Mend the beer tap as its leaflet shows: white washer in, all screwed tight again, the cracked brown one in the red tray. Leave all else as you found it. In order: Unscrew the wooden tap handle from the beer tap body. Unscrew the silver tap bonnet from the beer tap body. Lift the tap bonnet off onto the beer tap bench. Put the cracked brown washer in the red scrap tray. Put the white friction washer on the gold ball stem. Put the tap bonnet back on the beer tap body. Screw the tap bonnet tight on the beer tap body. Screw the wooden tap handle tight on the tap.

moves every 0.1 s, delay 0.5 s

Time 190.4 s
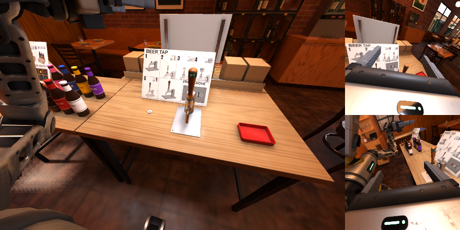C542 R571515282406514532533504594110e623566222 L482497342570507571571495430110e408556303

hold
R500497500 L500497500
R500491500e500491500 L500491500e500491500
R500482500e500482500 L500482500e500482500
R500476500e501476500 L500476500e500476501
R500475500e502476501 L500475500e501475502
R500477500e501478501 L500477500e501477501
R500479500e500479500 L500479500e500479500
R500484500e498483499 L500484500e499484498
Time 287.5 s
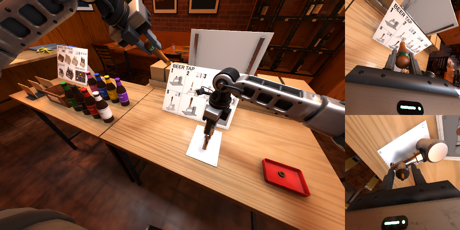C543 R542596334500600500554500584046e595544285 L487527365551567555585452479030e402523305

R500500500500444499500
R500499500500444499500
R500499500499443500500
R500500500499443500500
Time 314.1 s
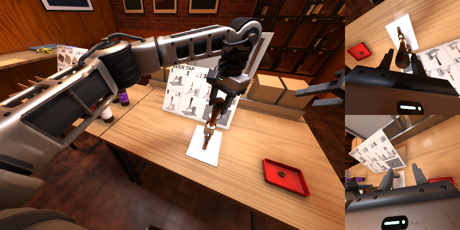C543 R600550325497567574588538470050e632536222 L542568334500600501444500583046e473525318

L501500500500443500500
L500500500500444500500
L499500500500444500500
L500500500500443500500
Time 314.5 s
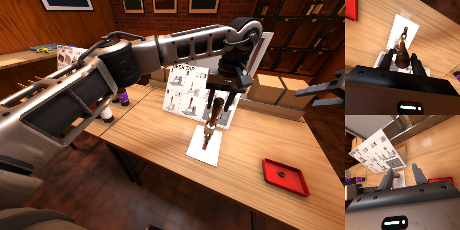C543 R600550325497567574588538470050e632536222 L542568334500600501401500514046e472524318

L500500500500443500500
L500500500500443499500
L500500500500443499500
L500500500500444500500
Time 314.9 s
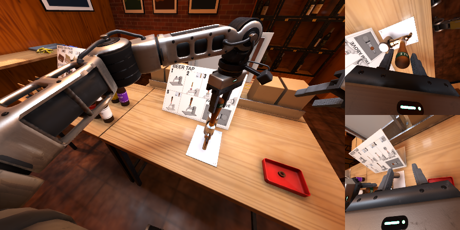C543 R600550325497567574588538470050e632536223 L542568334500600500423500436046e473523318

L500500500500444501500
L500500500500443500500
L500500500500443500500
L500500500500443500500
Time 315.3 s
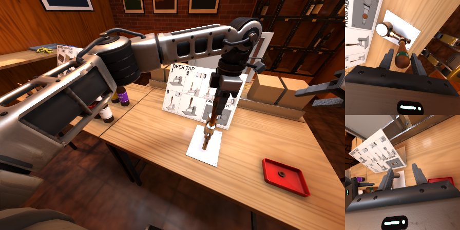C543 R600550325497567574588538470050e632536223 L542568334500600500496500400046e472523318

L500500500500443500500
L500500500500444500500
L500500500500444500500
L500500500500443500500
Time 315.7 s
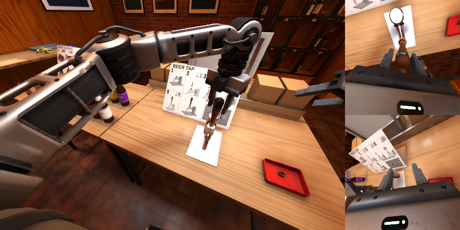C543 R600550325497567574588538470050e632536222 L542568334500600500571500430046e472522318

L500500500500443500500
L500500500500443500500
L500500500500443500500
L500500500500444500500
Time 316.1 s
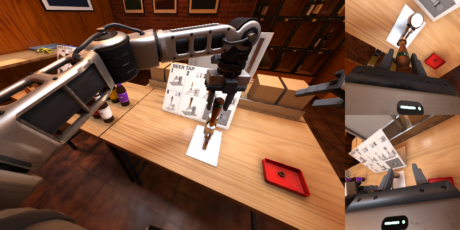C543 R600550325497567574588538470050e632536223 L542568334500600499600500506046e472521318

L500500500500456500500
L500500500500478500500
hold
hold
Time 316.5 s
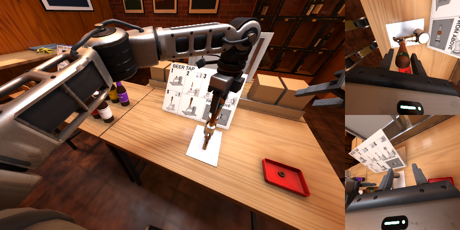C543 R600550325497567574588538470050e632536222 L542568334501600500562500578046e472519318

L500500499500500500460
L500500499500500500460
L500500500500500500465
hold
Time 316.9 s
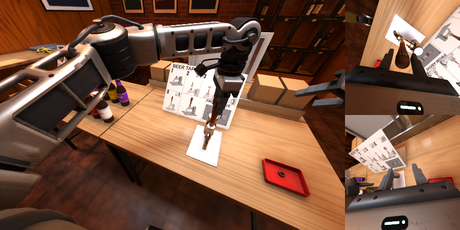C543 R600550325497567574588538470050e632536222 L542568334501600500507500600046e472518317

L500500500500504500500
L500500500500523500500
L500500500500544501500
L500500500500555501500
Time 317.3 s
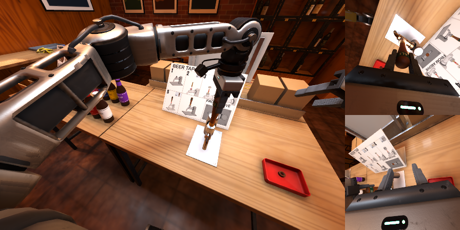C543 R600550325497567574588538470050e632536222 L542568334501600500506500600031e472518317

L500500500500557500500
L500500500500557500500
L500500500500556500500
L500500500500556500500
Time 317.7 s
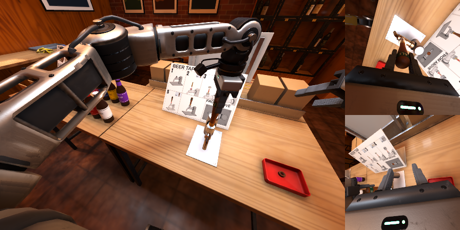C543 R600550325497567574588538470050e632536222 L542568334501600500520500598030e472518318

L500500500500557500500
L500500500500557500500
L500500500500557500500
L500500500500557500500
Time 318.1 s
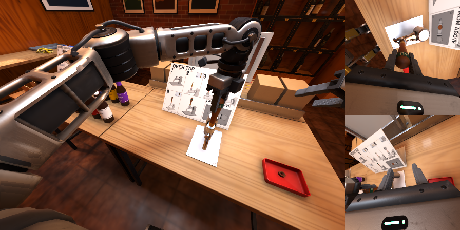C543 R600550325497567574588538470050e632536222 L542568334500600500585500552030e472520318

L500500500500557500500
L500500500500557500500
L500500500500556500500
L500500500500556500500
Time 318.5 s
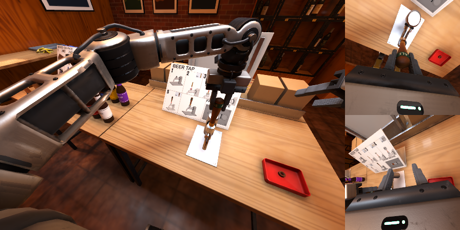C543 R600550325497567574588538470050e632536222 L542568334500600500596500472030e472521318

L500500499500557500500
L500500499500557500500
L500500500500557500500
L500500500500557501500
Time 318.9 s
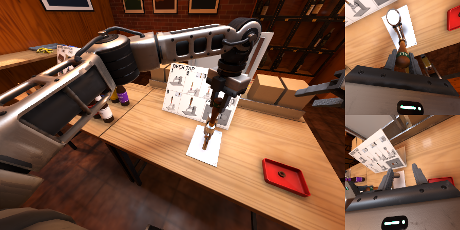C543 R600550325497567574588538470050e632536222 L542568334500600500544500410030e472522318

L500500500500557501500
L500500500500557500500
L500500500499556500500
L500500500500556500500
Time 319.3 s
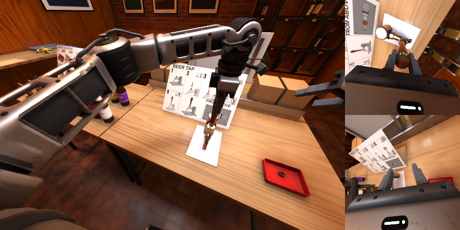C543 R600550325497567574588538470050e632536222 L542568334500600501463501407030e472523318

L500500499500557500500
L500500500500557500500
L500500500500557500500
L500500500500557500500
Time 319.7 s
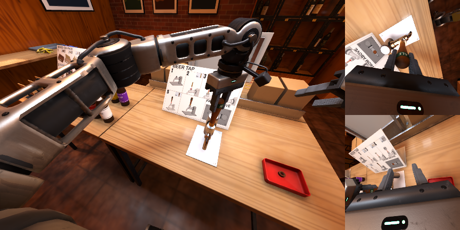C543 R600550325497567574588538470050e632536222 L542568334500600500406500465030e472524318

L500500500500553500500
L500500500500533500500
L500500500500513500500
hold
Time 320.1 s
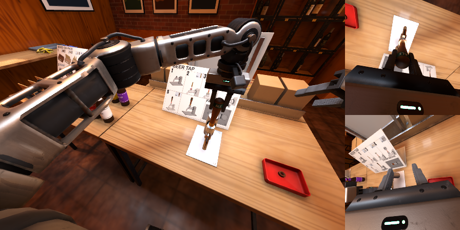C543 R600550325497567574588538470050e632536222 L542568334501600500411500546030e472525319

hold
L500500500500499500515
hold
hold
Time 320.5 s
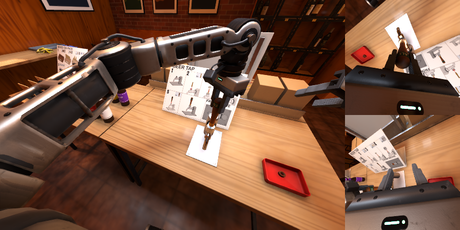C543 R600550325497567574588538470050e632536222 L542568334501600500461500592030e472525319

hold
L500500500500497500500
L500500500500477500500
L500500500500456500500
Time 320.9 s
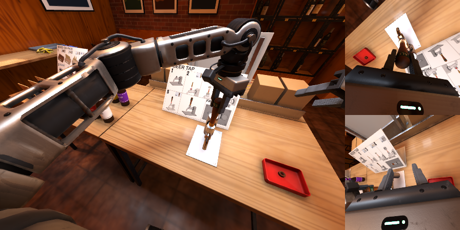C543 R600550325497567574588538470050e632536222 L542568334501600500463500593046e472525319

L500500500500445500500
L500500500500443500500
L500500500500443500500
L500500500500444500500
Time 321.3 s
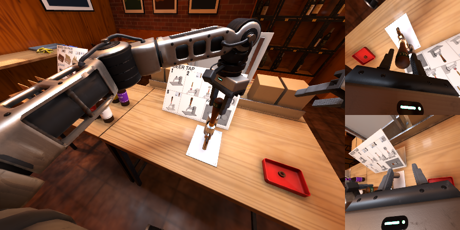C543 R600550325497567574588538470050e632536222 L542568334501600500458500591045e472525319

L500500500500443500500
L500500500500443500500
L500500500500443500500
L500500500500443500500
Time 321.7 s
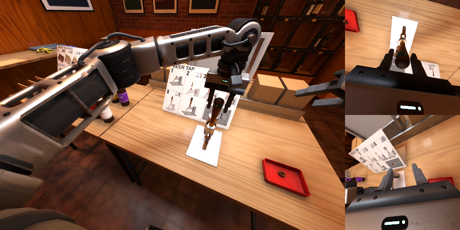C543 R600550325497567574588538470050e632536222 L542568334500600500406500534045e472525319

L500500500500443499500
L500500500500444499500
L500500500500444500500
L500500500500443500500
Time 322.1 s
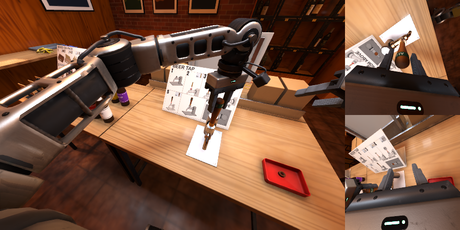C543 R600550325497567574588538470050e632536222 L542568334500600500412500453045e472524318

L500500500500443500500
L500500500500443500500
L500500500500443500500
L500500500500443500500
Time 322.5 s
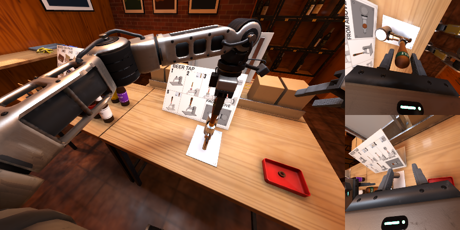C543 R600550325497567574588538470050e632536222 L542568334500600500475500403045e472523318

L500500500500443500500
L500500500500443500500
L500500500500444500500
L500500500500444500500
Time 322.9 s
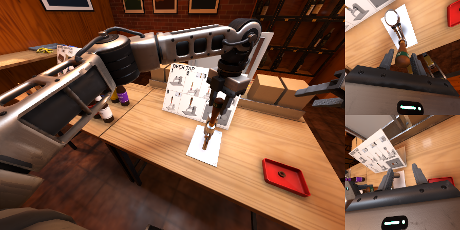C543 R600550325497567574588538470050e632536222 L542568334500600500556500417045e472522318

L500500500500443500500
L500500500500443500500
L500500500500443500500
L500500500500443500500
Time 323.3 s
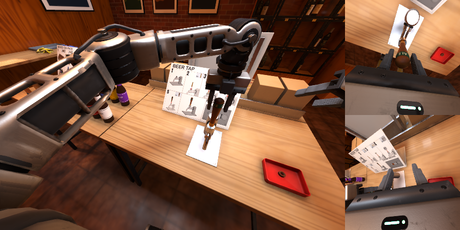C543 R600550325497567574588538470050e632536222 L542568334500600500599500486045e472521318

L500500500500443500500
L500500500500447500500
L500500500500467500500
L500500500500488500500
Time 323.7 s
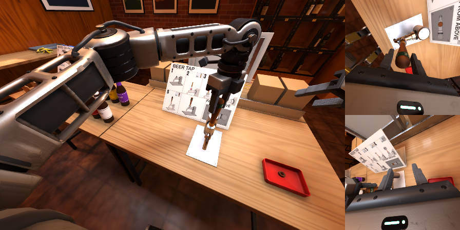C543 R600550325497567574588538470050e632536222 L542568334500600500577500564045e472520318

hold
hold
L500500499500500500460
L500500499500500500460
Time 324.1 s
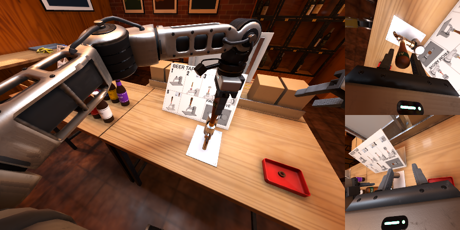C543 R600550325497567574588538470050e632536222 L542568334500600500510500600045e472518317

L500500500500500500469
hold
L500500500499504500500
L500500500499522500500
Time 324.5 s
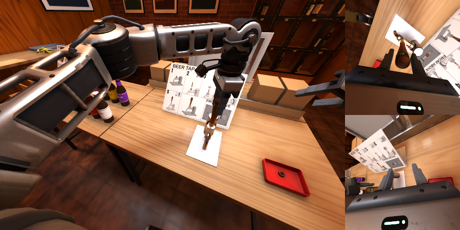C543 R600550325497567574588538470050e632536222 L542568334500600500506500600043e472518317

L500500500500541500500
L500500499500550500500
L500500499500552500500
L500500500500552500500
L500500500500552500500
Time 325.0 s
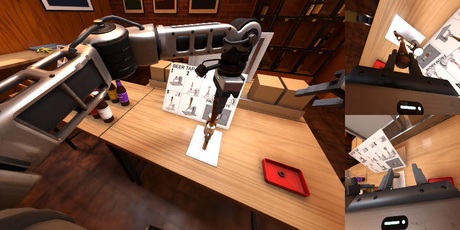C543 R600550325497567574588538470050e632536222 L542568334500600500507500600030e472518317

L500500500500552500500
L500500500500553500500
L500500500500553500500
L500500500500552500500
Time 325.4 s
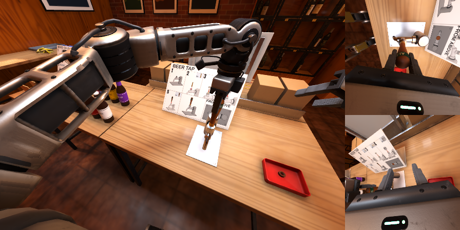C543 R600550325497567574588538470050e632536222 L542568334500600500568500574030e472519318

L500500500500552500500
L500500500500553500500
L500500500500553500500
L500500500500552500500
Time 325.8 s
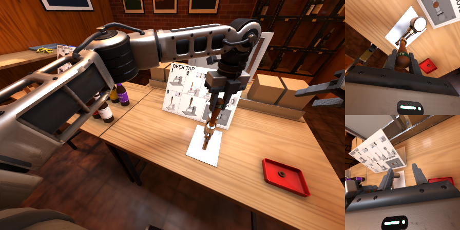C543 R600550325497567574588538470050e632536222 L542568334500600500600500506030e472521318

L500500500500552500500
L500500500500552500500
L500500500500553500500
L500500500500553500500
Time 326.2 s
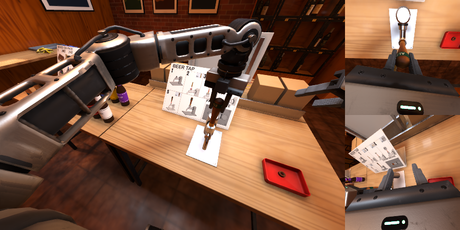C543 R600550325497567574588538470050e632536222 L542568334500600500575500434030e472522318

L500500500500552500500
L500500500500551500500
L500500500500545500500
L500500500500537500500
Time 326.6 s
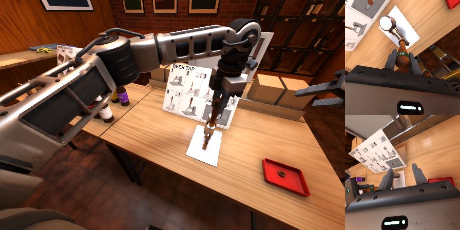C543 R600550325497567574588538470050e632536222 L542568334500600500509500400030e472523318

L500500500500528500500
L500500499500521500500
L500500499500512500500
hold
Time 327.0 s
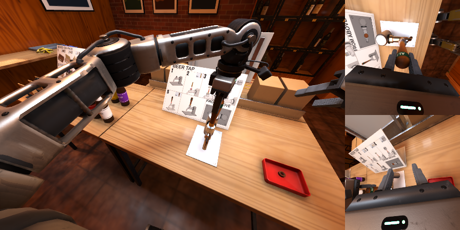C543 R600550325497567574588538470050e632536222 L542568334500600500437500422030e472524318

hold
hold
L500500499500504500500
L500500499500515500500
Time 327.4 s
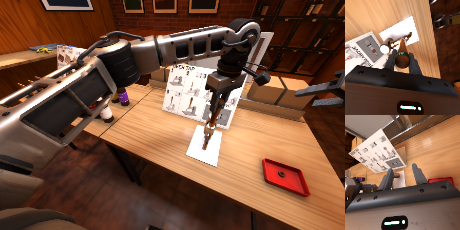C543 R600550325497567574588538470050e632536222 L542568334500600500411501455031e472524318

L500500499500525500500
L500500499500520500500
L500500500500509500500
hold
hold
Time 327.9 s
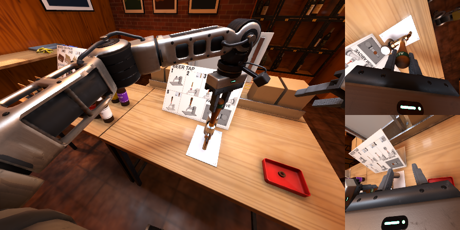C543 R600550325497567574588538470050e632536222 L542568334500600500409500459030e472524318

hold
hold
hold
hold
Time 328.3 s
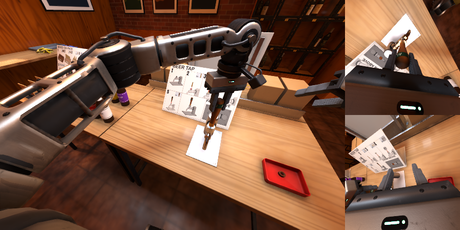C543 R600550325497567574588538470050e632536222 L542568334500600500402500481031e472524318

L500500500500501500522
hold
hold
L500500500500501500500
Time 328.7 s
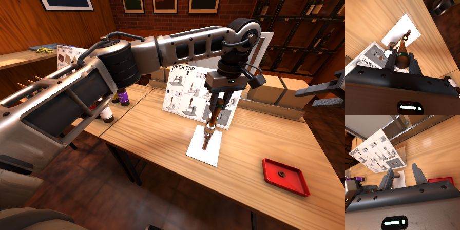C543 R600550325497567574588538470050e632536222 L542568334500600500402500481030e472524319

L500497500
L500487500
L500476500
L500468500
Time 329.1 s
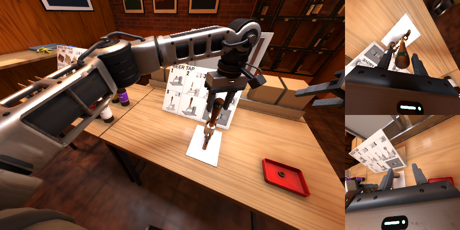C543 R600550325497567574588538470050e632536222 L542568334500600500402500481052e472524319

L496467501501500499500
L488470505505500496500
L479478508509500492500
L473489511511500489500
